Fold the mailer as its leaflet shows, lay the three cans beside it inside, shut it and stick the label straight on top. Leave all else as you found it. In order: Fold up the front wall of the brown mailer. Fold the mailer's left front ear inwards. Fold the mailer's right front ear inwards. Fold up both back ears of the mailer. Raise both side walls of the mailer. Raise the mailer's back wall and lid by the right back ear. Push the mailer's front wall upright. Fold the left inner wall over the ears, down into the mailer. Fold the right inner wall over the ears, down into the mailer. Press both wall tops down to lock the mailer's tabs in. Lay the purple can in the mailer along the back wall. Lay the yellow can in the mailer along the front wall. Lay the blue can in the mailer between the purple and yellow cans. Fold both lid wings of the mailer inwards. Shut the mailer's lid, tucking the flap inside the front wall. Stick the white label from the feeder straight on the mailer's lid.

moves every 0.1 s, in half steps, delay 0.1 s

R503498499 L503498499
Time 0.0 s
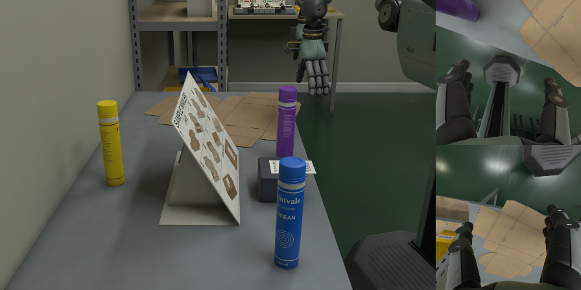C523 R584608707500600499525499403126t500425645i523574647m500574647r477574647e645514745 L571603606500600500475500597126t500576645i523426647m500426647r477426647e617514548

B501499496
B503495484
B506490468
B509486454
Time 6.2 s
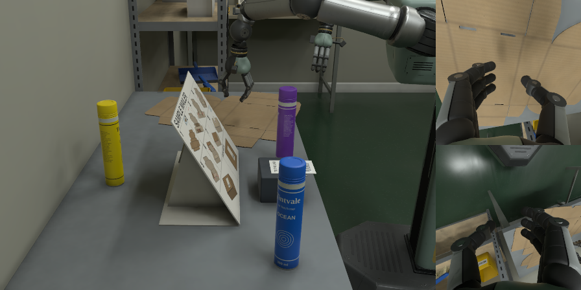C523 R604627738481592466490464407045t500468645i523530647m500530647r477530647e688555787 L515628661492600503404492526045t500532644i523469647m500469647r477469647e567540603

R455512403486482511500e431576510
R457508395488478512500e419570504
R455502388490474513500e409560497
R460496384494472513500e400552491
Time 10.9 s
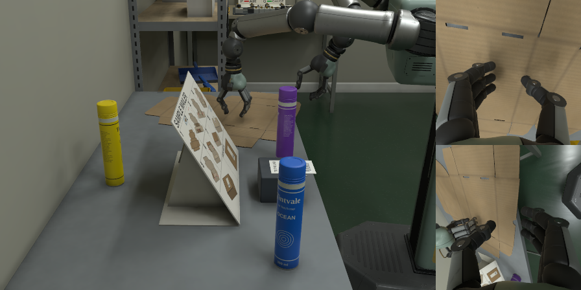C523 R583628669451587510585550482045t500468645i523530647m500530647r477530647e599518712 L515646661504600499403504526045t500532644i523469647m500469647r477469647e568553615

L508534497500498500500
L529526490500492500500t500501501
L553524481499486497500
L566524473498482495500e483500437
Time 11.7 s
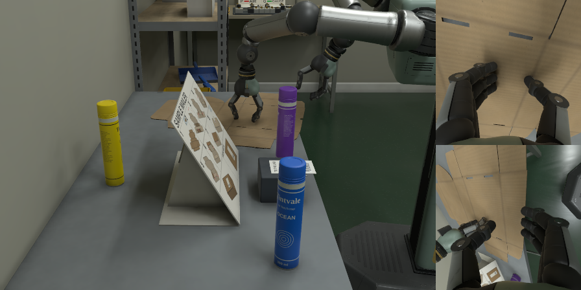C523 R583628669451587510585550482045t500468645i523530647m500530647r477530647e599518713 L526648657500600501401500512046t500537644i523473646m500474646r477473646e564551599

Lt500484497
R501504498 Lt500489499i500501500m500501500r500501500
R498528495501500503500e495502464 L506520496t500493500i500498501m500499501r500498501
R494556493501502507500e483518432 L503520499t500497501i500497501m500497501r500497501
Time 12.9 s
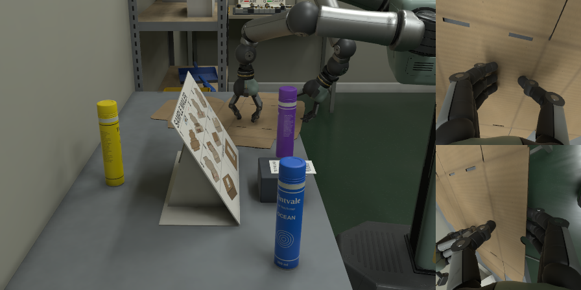C523 R574647668445582513580557481046t500468645i523531647m500531647r477531647e592531699 L525648657502600500401502511036t500526643i523473646m500473646r477473646e564551601

R467434509496500485500e523454601
R449434514495500478500
R432442519493500472500i500496500m500496500
R421460518491500472500r500495499
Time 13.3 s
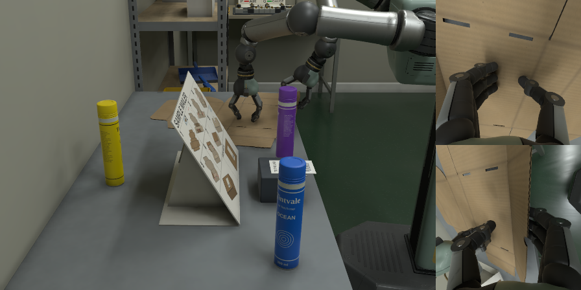C523 R565635671458590511588543479048t500468645i523534647m500534647r477534647e597523719 L525648658502600500401502511036t500527643i523473646m500473646r477474646e564552601

R416482518492500474500i500494499m500494499r500494499
R419502517494500480500m500494499
R428516517495500487500i500494499m500493499r500493499
R446520512497500492500r500493499
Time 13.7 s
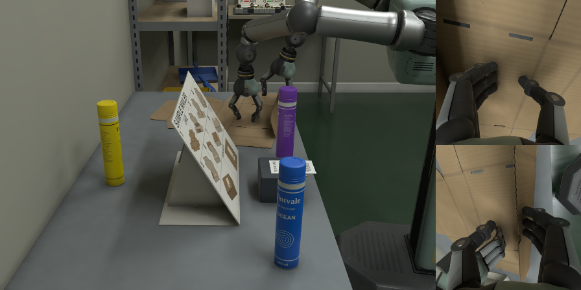C523 R548635674473596506594528478047t500468645i523531647m500532647r477533647e597527726 L525648658502600500401502511037t500527643i523473646m500473646r477473646e564551601

R495500502500500500500i500495499m500494499e500498496
R545478493502502510500r500494499e514474504
R588474495504500520500i500501500r500496500e519466511
R610482510505500522500i500503501e521466512
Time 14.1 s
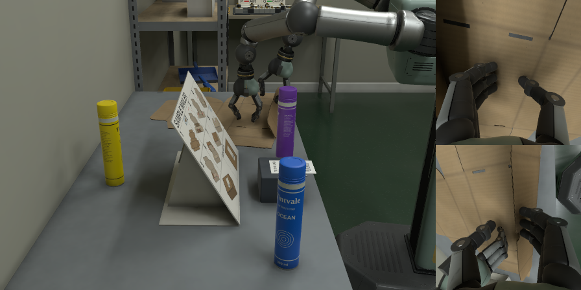C523 R556632674468594508592533478042t500468645i523527646m500527646r477527646e599523727 L525648658502600500401502511037t500527643i523473646m500473646r477473646e564551601

R607490540501500507500m500501500e529474538
R597494566498500490500m500503500r500502500
R590494582496500480500r500504500
R588496586495500478500m500503501
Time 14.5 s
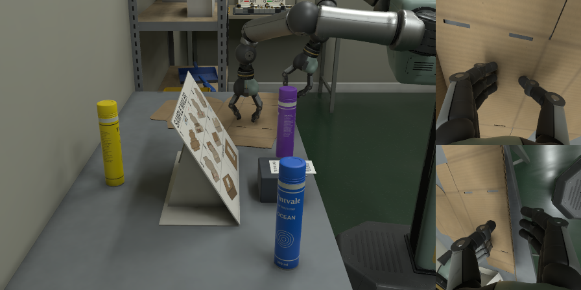C523 R578630686469595507592531478043t500468645i523530647m500529646r477528646e608519741 L525648658502600500401502511037t500527643i523473646m500472646r477473646e564551601

R582502583495500478500
R570516577497500479500e565520586
R526548552e522552557
R475572524501500498500e477588529
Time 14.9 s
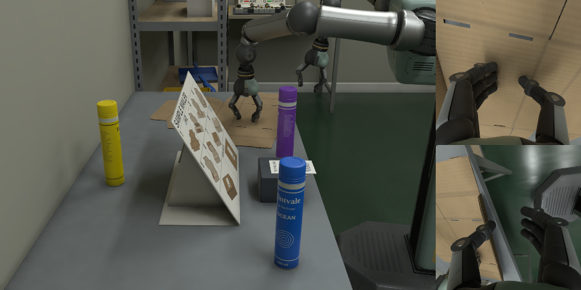C523 R591635702481598504596519477045t500468645i523530647m500531647r477530646e620525759 L525648658502600500401502511038t500528643i523473646m500472646r477473646e564552601

R438548509505500509500e467566504
R423504499505502518500e477518487
R423482475505500518500e470492466
R430482451503500512500e457488446
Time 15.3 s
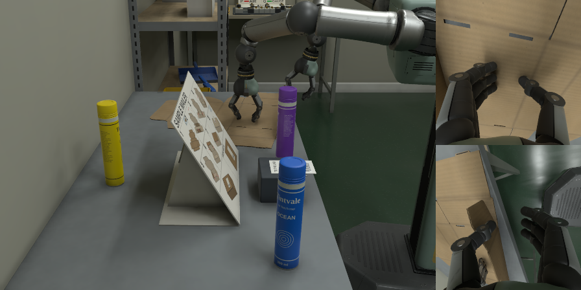C523 R576639702473596507593528478044t500469645i523530647m500531647r477530646e613533757 L525648658502600500401502511038t500528643i523472646m500472646r477472646e564551601

R438484435
R446486428
R461494424t500491503
R478502430t500488503
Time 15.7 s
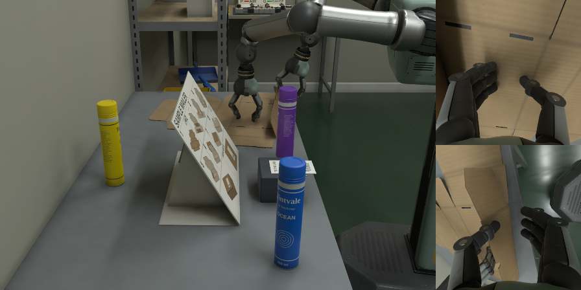C523 R567637687470595507592531477036t500477643i523530647m500531647r477530646e603531743 L525647658502600501401502511039t500529643i523471646m500472646r477473646e564551601

R504510444t500485504
R520514457t500484503
R518512475t500484503 L508524497
hold
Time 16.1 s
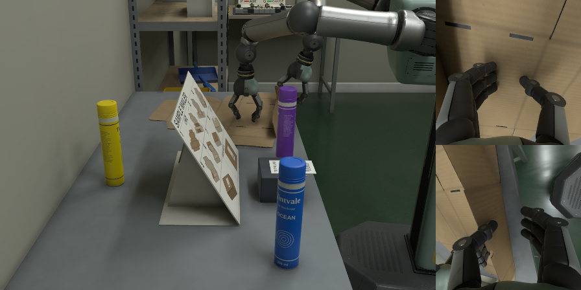C523 R569639678470595507592531478044t500469645i523530647m500531647r477530646e598532735 L525648658502600501401502511039t500529643i523471646m500472646r477473646e564551601

Rt500488501
hold
R496498505t500490500
R486488524e516488523
